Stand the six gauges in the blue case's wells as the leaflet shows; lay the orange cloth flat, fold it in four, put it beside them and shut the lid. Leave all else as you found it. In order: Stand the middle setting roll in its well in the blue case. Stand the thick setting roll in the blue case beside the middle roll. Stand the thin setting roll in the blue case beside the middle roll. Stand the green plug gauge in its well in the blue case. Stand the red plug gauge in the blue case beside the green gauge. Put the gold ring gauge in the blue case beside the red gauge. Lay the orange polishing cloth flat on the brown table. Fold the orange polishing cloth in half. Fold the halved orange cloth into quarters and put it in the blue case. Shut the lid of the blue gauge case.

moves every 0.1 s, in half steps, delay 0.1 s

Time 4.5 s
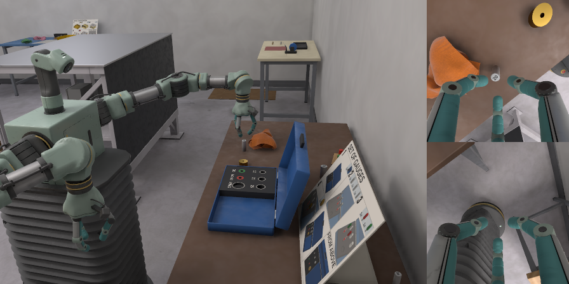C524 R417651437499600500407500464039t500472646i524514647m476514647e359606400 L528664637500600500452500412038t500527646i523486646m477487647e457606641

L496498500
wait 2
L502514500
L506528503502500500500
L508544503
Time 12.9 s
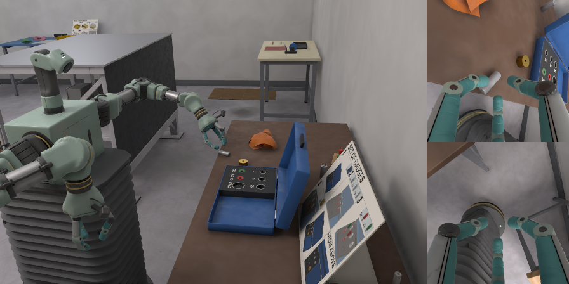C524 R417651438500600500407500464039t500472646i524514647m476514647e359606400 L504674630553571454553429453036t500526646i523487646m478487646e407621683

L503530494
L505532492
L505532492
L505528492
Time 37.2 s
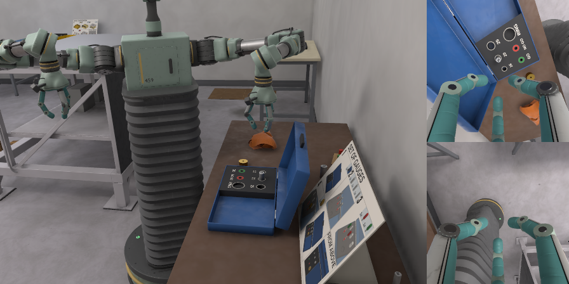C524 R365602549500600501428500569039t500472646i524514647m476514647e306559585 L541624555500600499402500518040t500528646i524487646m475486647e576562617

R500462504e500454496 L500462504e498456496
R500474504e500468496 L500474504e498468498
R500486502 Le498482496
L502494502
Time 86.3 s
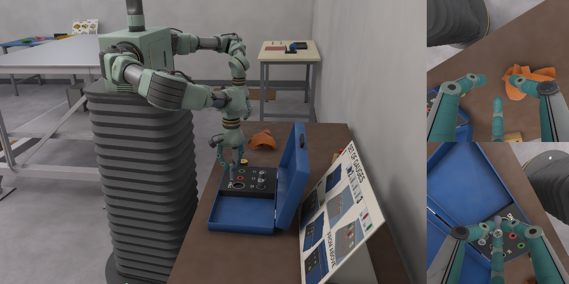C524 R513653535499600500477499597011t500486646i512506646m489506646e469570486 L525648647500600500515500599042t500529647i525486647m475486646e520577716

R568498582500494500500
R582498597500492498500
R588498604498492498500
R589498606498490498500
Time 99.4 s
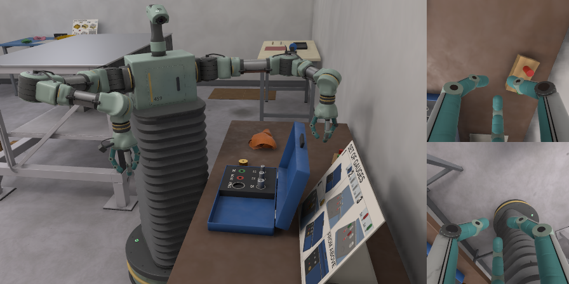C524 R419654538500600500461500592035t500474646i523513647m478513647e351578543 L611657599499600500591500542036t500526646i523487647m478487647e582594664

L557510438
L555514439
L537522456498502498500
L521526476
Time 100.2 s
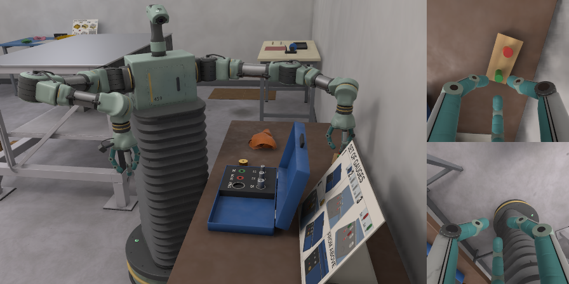C524 R419654538500600500461500592035t500474646i523513647m478513647e351578543 L623664586500600500591500541036t500526646i523487647m478487647e579598641

hold
L496510500
L498524500
L498536502
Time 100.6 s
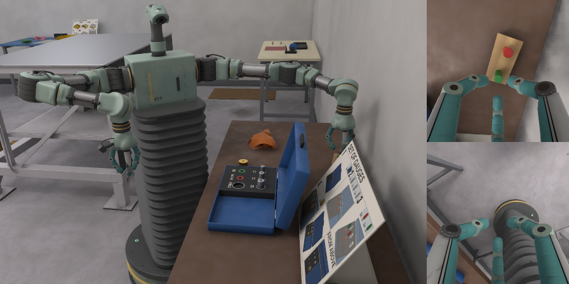C524 R419654537500600500461500592035t500474646i523513647m478513647e351578543 L623665586500600500591500541036t500526646i523487647m478487647e579598641

L498538502
L496536502
L496532502
L496520502
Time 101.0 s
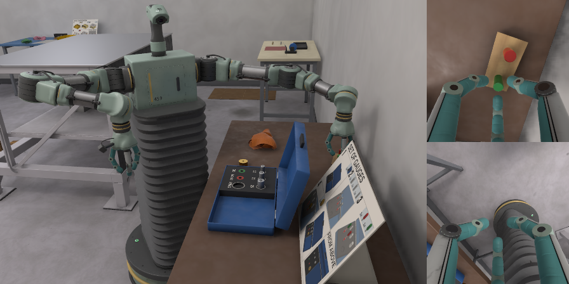C524 R419654537500600500461500592035t500474646i523513647m478513647e351578543 L623672586500600500591500541036t500526646i523487647m478487647e579602640

hold
hold
hold
Lt500496500i496502500m504502500
Lt500489500i490506500m510506500
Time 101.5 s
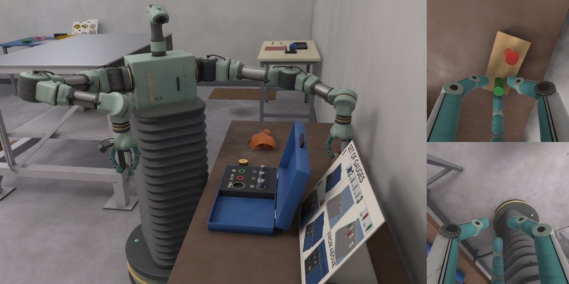C524 R419654538500600500461500592035t500474646i523513647m478513647e351578543 L623674586500600500591500541036t500526646i522487647m478487647e579603640

Lt500498499i496502498m504503498
Lt500498500i498501500m502502500
Lt500498500i498501500m502501500
Lt500495499i495503499m505503499
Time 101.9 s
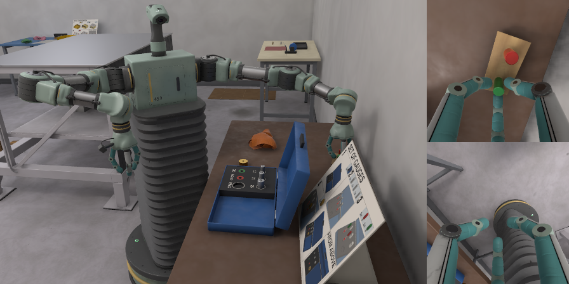C524 R419655537500600500461500592035t500474646i523513647m478513647e351578543 L623674586500600500591500541024t500521646i517490646m483491646e579603640

Lt500498500i498501500m502501500
Lm501500500
Lt500497499i496502498m504502498
Lt500495498i493504497m507504497
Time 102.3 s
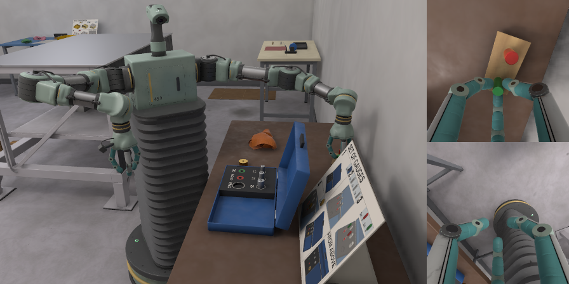C524 R419655537500600500461500592035t500474646i523513647m478513647e351578543 L623674586500600500591500541018t500517646i515492646m486492646e579603640

L498494502t500495498
L498476502t500495498m506504497
L496452502502500498500
L492420503m506503497
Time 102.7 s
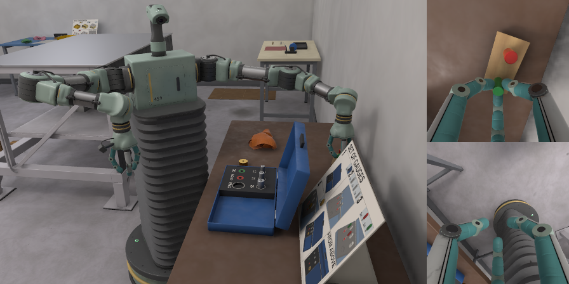C524 R419655537500600500461500592035t500474646i523513647m478513647e351578543 L623672585500600500591500541014t500516646i513493645m488493646e579603640

L481400506i494504497
L452406515t500495498m507504497
L423428526
L394458535t500494498i493504496m508504496
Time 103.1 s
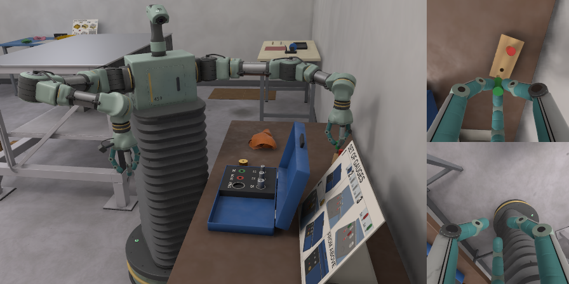C524 R419655537500600500461500592035t500474646i523513647m478513647e351578543 L619657587501600501591499541014t500516646i513493645m488493646e580595644

L379478539t500493497i491505495m508505495
L369492540
L367498542i492505496
L367498540
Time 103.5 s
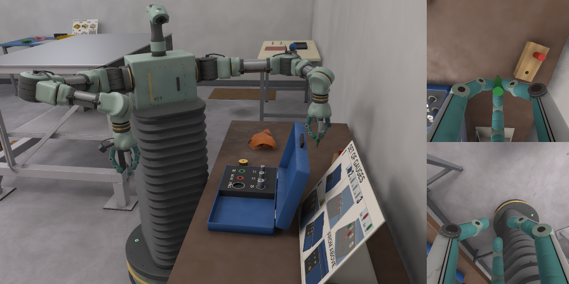C524 R419654538500600500461500592035t500474646i523513647m478513647e351578543 L596654594501600501591499541013t500516646i513493645m488493645e582593663

L367498540
L367498540
L367498540
L366498526
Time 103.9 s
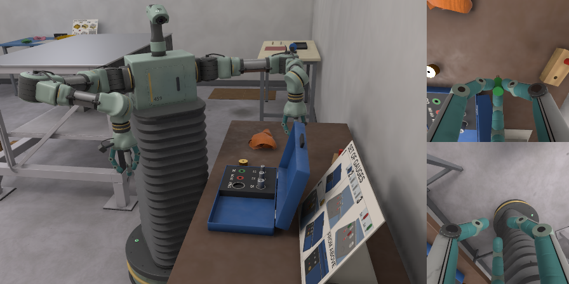C524 R419655538500600500461500592035t500474646i523513647m478513647e351578543 L576654600502600500591498541013t500516646i513493645m488493645e582594669

L367498506
L372498472
L381498445
L390498422
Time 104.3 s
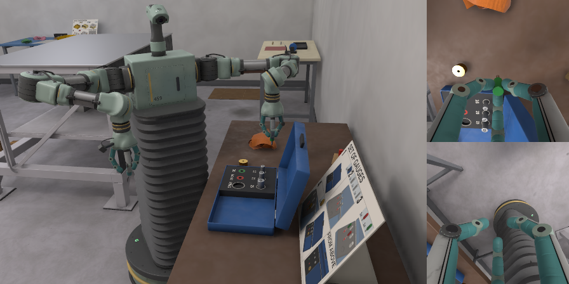C524 R419654538500600500461500592035t500474646i523513647m478513647e351578542 L554654600501600500591499541013t500516646i513493645m488493645e582595666

L395498412500498502500
R498498502 L397498411
L399500413e462502365
L410516424
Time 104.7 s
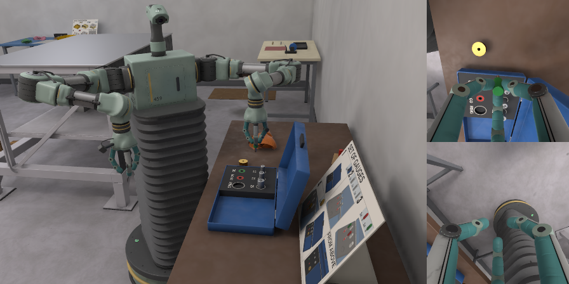C524 R419655537500600500461500592035t500474646i523513647m478513647e351578543 L533654583501600501591499542013t500516646i513493645m488493645e578597636

L424536436
L450552458
L474552479
L492538495
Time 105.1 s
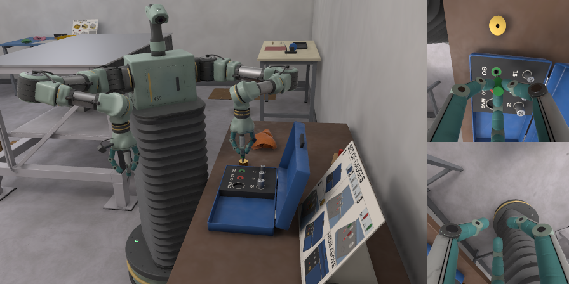C524 R418655537500600500461500592035t500474646i523513647m478513647e351578543 L523660574501600501591499542013t500516646i513493645m488493645e573600624

hold
hold
hold
hold
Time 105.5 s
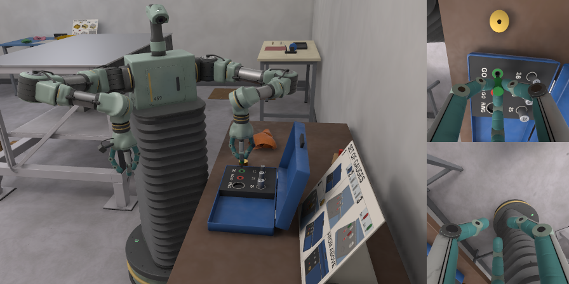C524 R419655537500600500461500592035t500474646i523513647m478513647e351578543 L523664573500600501591499542013t500516646i513493645m488493645e572603623

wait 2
L502498502
hold
L502498502
hold
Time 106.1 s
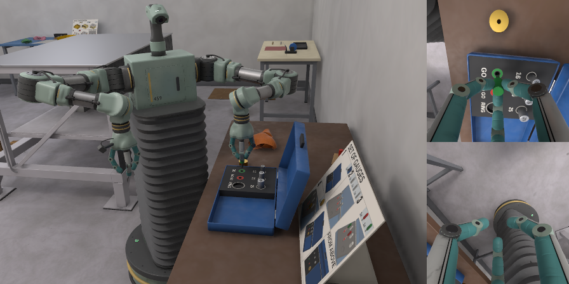C524 R419655537500600500461500592035t500474646i523513647m478513647e351578543 L523664573500600501591499542013t500516646i513493645m488493645e572603623

hold
L498506504
L496514504
L496520504
L498520502498500500500
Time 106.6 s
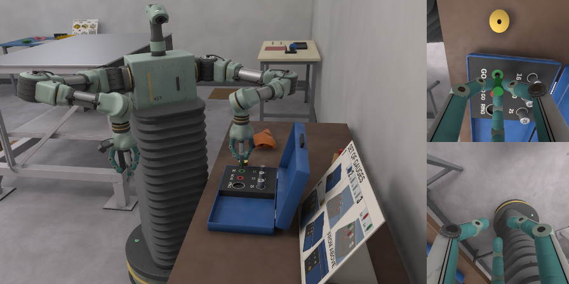C524 R419655537500600500461500592035t500474646i523513647m478513647e351578543 L523666573500600501591499542013t500516646i513493645m488493645e572604623

L500522502
L500526502
L500528502
L500526502
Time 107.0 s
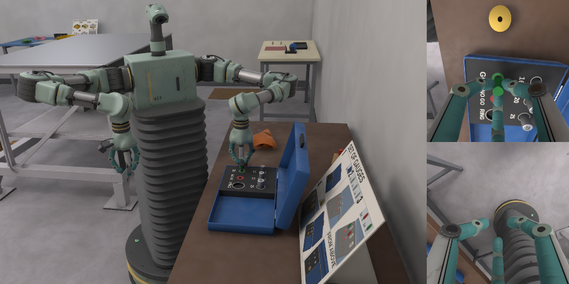C524 R419655537500600500461500592035t500474646i523513647m478513647e351578543 L523670573500600500591500542013t500516646i513493645m488493645e572607623

L500518502m507505497
hold
hold
hold
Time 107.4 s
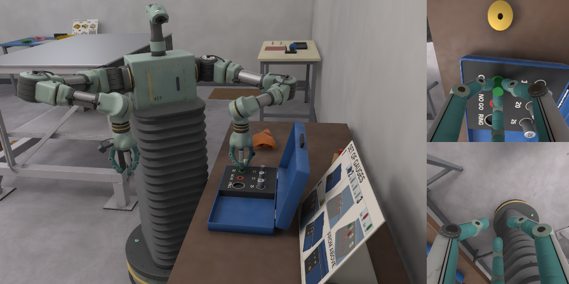C524 R419655537500600500461500592035t500474646i523513647m478513647e351578543 L523673573500600500591500542013t500515646i512493645m488493646e571609624

Lt500496498i496503498m504502498
Lt500499500i499500500m500500499
Lt500502500i501499500m499499500
Lt500503500i503499500m498499500
Lt500504500i504498500m497498500
Lt500508500i507496500m492495500
Li507496501
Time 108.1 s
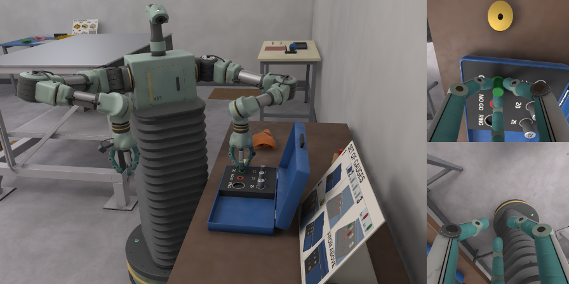C524 R419655537500600500461500592035t500474646i523513647m478513647e351578543 L523674573500600500591500542020t500519646i516491646m485491646e571609624

Lt500505501m494497501
hold
hold
L500486502
L502468502i501500500
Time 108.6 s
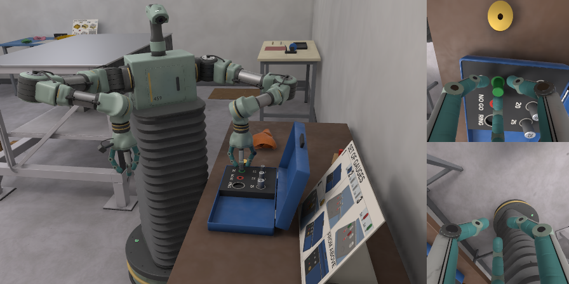C524 R419655537500600500461500592035t500474646i523513647m478513647e351578543 L523674573500600500591500542034t500526647i521487646m478488647e571609624

L511442509
L530422523500502500500
L556424542
L582446563500504500500
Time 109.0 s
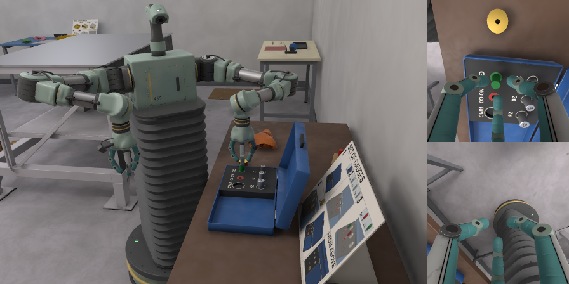C524 R419655537500600500461500592035t500474646i523513647m478513647e351578543 L525666574500600500591500542035t500526647i522487646m478488647e573604625

L601474575
L608490582
L610496578500502500500
L613498570500504500500
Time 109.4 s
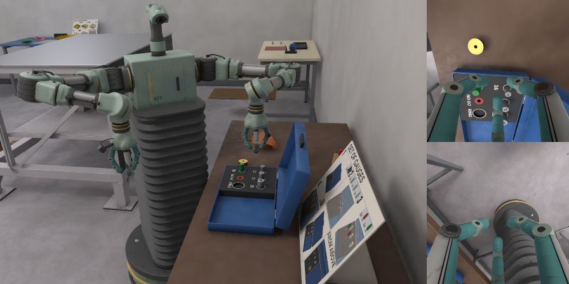C524 R419655538500600500461500592035t500474646i523513647m478513647e351578543 L543659588500600500592500540035t500526647i522487646m478488647e581599650

L619498557
L624498543502504500500
L630498528
L633498514500504498500
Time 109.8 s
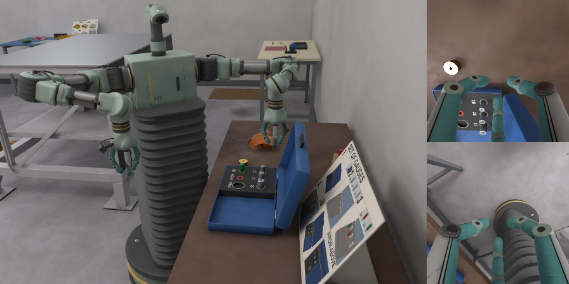C524 R419655538500600500461500592035t500474646i523513647m478513647e351578543 L561659597500600500592501538035t500526647i522487646m478488647e582597664

L634498506
L633496502500504498500e502490498
L633496502
L633496502500504498500
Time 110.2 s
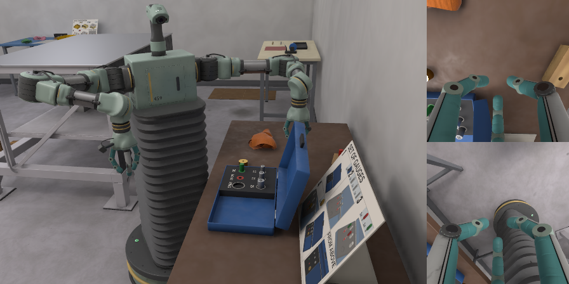C524 R419655537500600500461500592035t500474646i523513647m478513647e351578542 L585659598499600500593501537035t500526647i522487646m478488647e582597669

L633496502
L633496502498504498500
L630496504
L624498503500504498500
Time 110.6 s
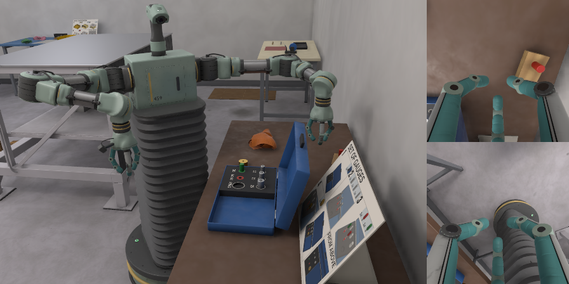C524 R419655537500600500461500592035t500474646i523513647m478513647e351578542 L608659599499600500594501535035t500526647i522487646m478488647e582596664

L602508503
L566522501500502498500
L532526501
L510516501
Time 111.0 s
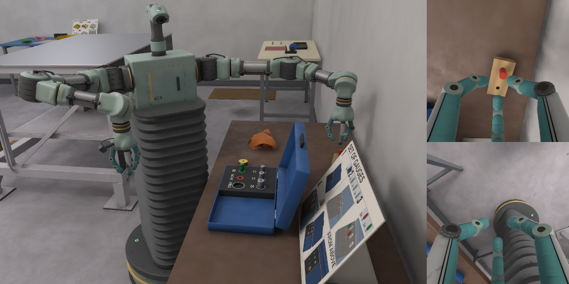C524 R419655537500600500461500592035t500474646i523513647m478513647e351578543 L628662599499600500594501533035t500526647i522487646m478488647e581597652

hold
hold
hold
hold
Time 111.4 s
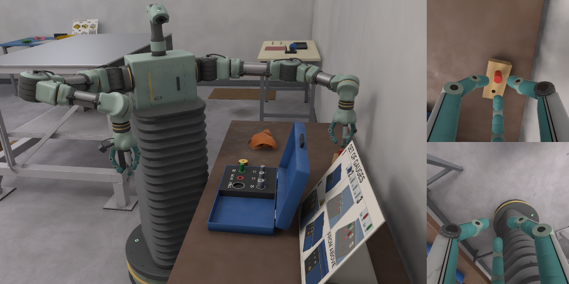C524 R419654538500600500461500592035t500474646i523513647m478513647e351578543 L629663599500600500594500533035t500526647i522487646m478488647e581598651

L498498500
L498500500
L496510500
L494522499
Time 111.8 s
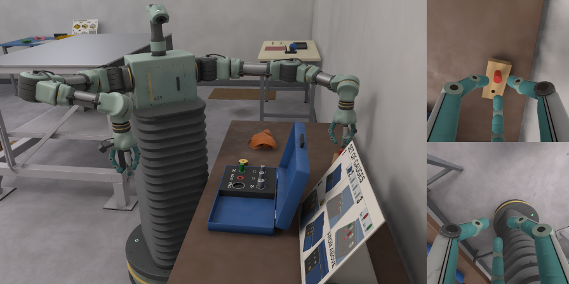C524 R419655537500600500461500592035t500474646i523513647m478513647e351578543 L629664599500600500594500533035t500526647i522487646m478488647e581598651

L494534499
L496538500
L498538500
L498532502
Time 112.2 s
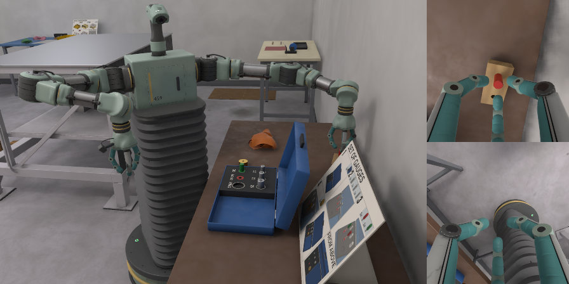C524 R419655537500600500461500592035t500474646i523513647m478513647e351578543 L629670598500600500594500533035t500526647i522487646m478488647e581600650

L496520502
hold
L496500502
hold
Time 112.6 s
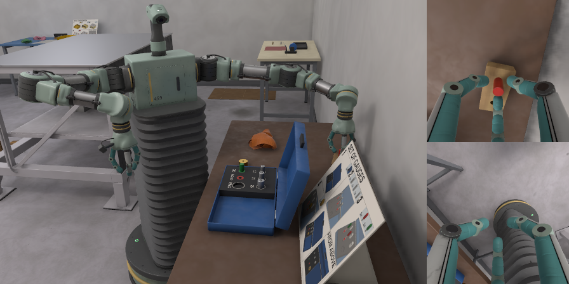C524 R419655538500600500461500592035t500474646i523513647m478513647e351578543 L629674598500600500594500533035t500526647i522487646m478488647e581603649

hold
hold
hold
L494494501
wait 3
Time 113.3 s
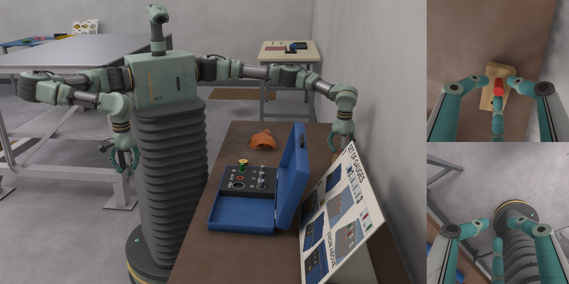C524 R419655537500600500461500592035t500474646i523513647m478513647e351578543 L629674598500600500594500533035t500526647i522487646m478488647e581603650

Lt500495500i497502500m504502500
Lt500489500i490505500m510505500
Lt500496499i496502499m505503499
Lt500497500i498501500m502501500
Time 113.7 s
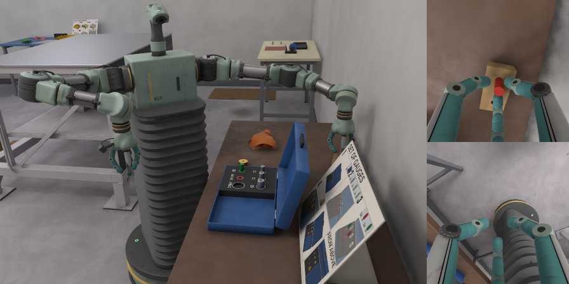C524 R419655537500600500461500592035t500474646i523513647m478513647e351578543 L629674598500600500594500533023t500519647i518490647m483490647e581603650

Lt500498500i498501500m502501500
Lt500495499i495503499m505503499
Lt500497500i498501500m503502500
Lt500498499i498501499m502501499
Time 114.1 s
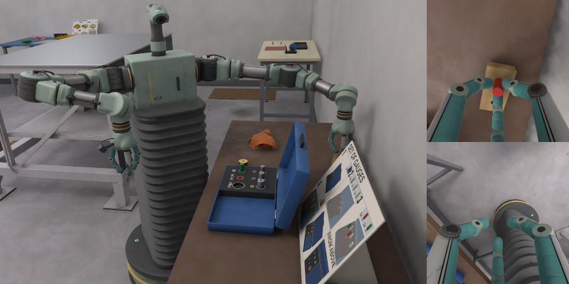C524 R419655537500600500461500592035t500474646i523513647m478513647e351578543 L629674598500600500594500533017t500516646i514492646m486492646e581603650

Lt500495498i496502498m505503497
Lt500492497i492505496m509505495
L498492502t500493497i492505496
L498476502t500495498i494504497m507505497
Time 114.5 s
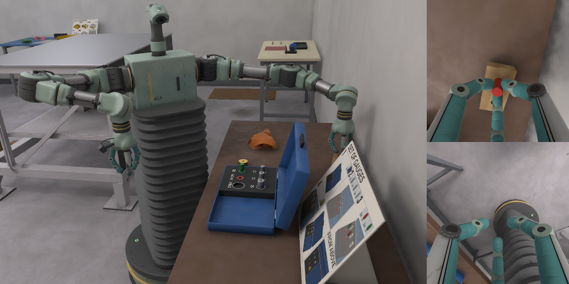C524 R419655537500600500461500592035t500474646i523513647m478513647e351578543 L629674598500600500594500533014t500514646i513492645m487492646e581603650

L496452502m506505497
L492420501
L482398500i495503498
L450404501
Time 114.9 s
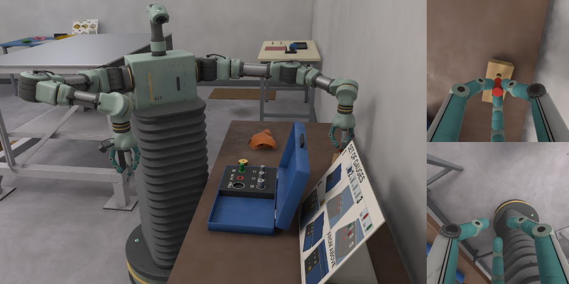C524 R419655537500600500461500592035t500474646i523513647m478513647e351578543 L628663598500600500594500533014t500515646i513492645m487492646e582597652

L413426501
L383458502
L369478502t500494497i493504496m507505496
L363492502t500493497i492504496m508506496
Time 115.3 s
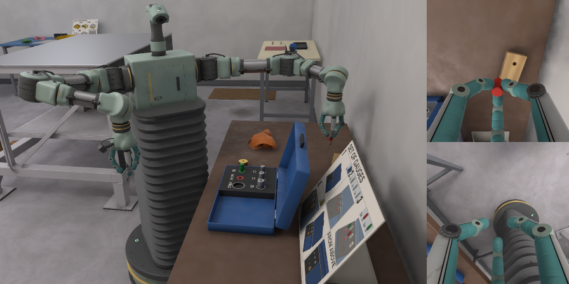C524 R419655538500600500461500592035t500474646i523513647m478513647e351578543 L614654598501600500594500533014t500515646i513492646m487492646e582594661

L361496499t500492496i491505495m509506495
L363498500
Re504500498 L363498502e499498506
L363498502
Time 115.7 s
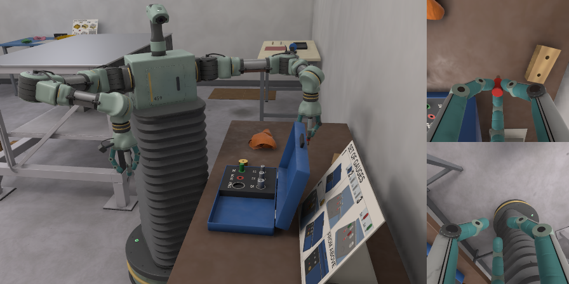C524 R419655537500600500461500592035t500474646i523513647m478513647e351578543 L591654598501600500594499533013t500514646i513492645m487492646e582594668

L361498499
L364498496
L365498486
L373498466
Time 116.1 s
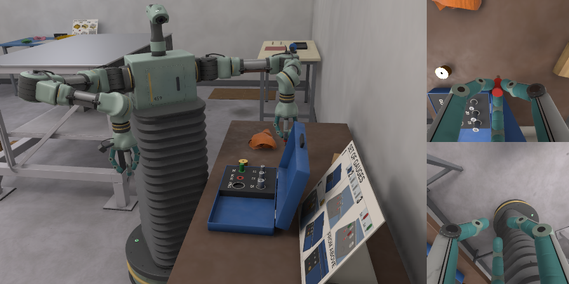C524 R419655538500600500461500592035t500474646i523513647m478513647e351578543 L564654597501600500594499533013t500514646i513492645m487492646e582594665

L381496443
L393498424t500494497i493504496e485500374
L401496411t500496498i495503498m506504497
L405496407
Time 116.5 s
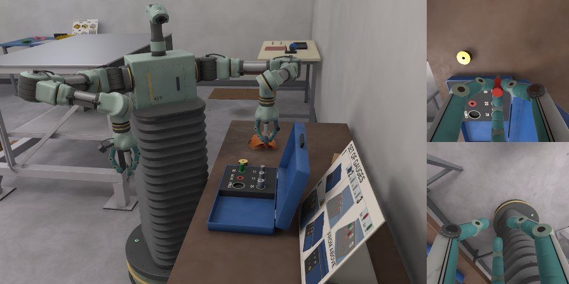C524 R419655537500600500461500592035t500474646i523513647m478513647e351577542 L545654585500600500594500533014t500515646i513492645m487492646e580595646

L405496405t500495498
L405498405
L409502408
L420522421
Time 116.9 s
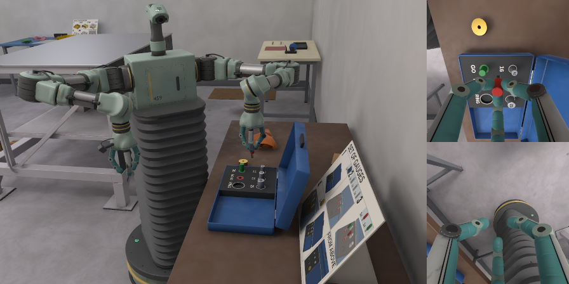C524 R419655537500600500461500592035t500474646i523513647m478513647e351577542 L529654568500600500594500533014t500515646i513492646m487492646e572596623

L436542437
L460554462
L480550482
L494534497
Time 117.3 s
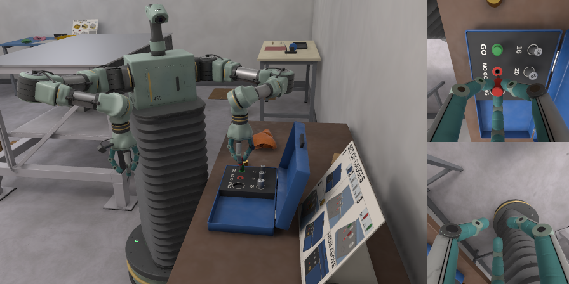C524 R418655537500600500461500592035t500474646i523513647m478513647e351577543 L520661560500600501594500533014t500515646i513492646m487492646e566600613

hold
hold
hold
hold
hold
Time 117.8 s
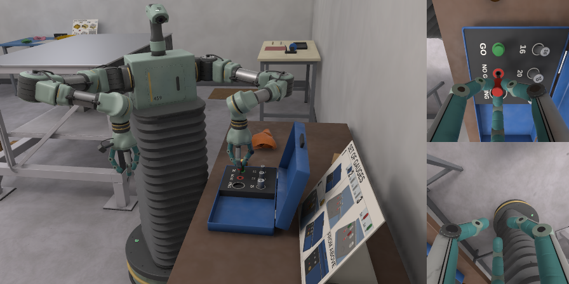C524 R419655537500600500461500592035t500474646i523513647m478513647e351577543 L520664559500600500594500533014t500515646i513492646m487492646e566603613

L502498502
L504498502
hold
hold
hold
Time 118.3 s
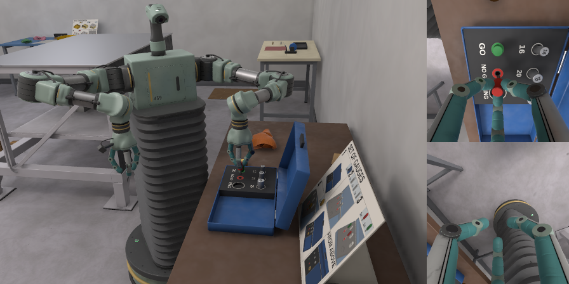C524 R419655537500600500461500592035t500474646i523513647m478513647e351577543 L520664559500600500594500533014t500515646i513492646m487492646e566603613

L500506502
L500514504
L500520504
L500520504
L500522502
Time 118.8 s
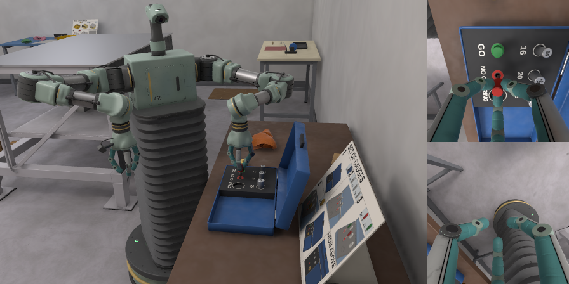C524 R419655537500600500461500592035t500474646i523513647m478513647e351577543 L520667560500600500594500533014t500515646i513492646m487492646e566605613

L500524502
L500528502
L500534504t500494497i493505496m506505496
L500526502i492505496m507506496
